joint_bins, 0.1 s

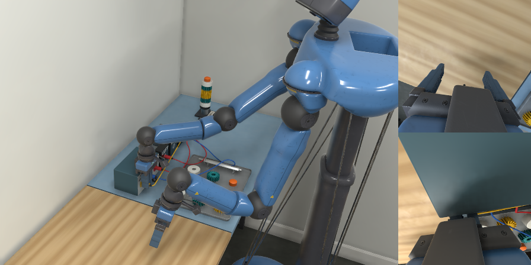R joints -30 46 43 1 -90 40, 598 80 901, -2 0 -100, -18 -98 0, 14. L joints 27 7 117 0 -109 -27, 457 405 968, 23 12 -97, 1 -99 -12, 94. Torso joints 726. Base. Camera 182 1439 2012, 14 -84 -52, -98 -20 7

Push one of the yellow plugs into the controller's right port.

129 133 118 128 133 127 0 128 128 128 128 128 128 255 128 128 128 128
